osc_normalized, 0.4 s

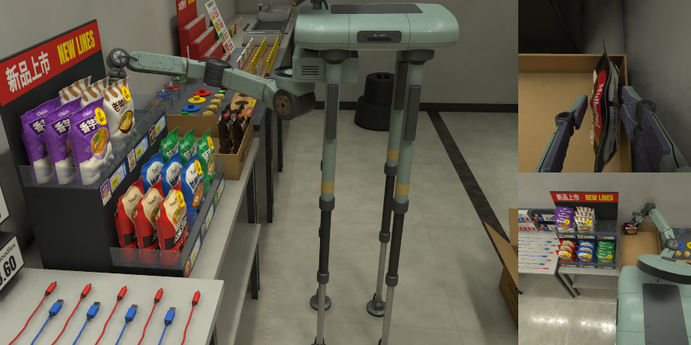R 846 82 935, 0 50 -87, 100 0 0, 46. Base. Camera 122 1597 1568, 13 -88 -46, -99 -13 -3

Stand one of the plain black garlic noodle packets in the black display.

[0.001, -0.001, -0.024, 0.000, 0.000, -0.007, 0.23, 0.000, 0.000, 0.000]
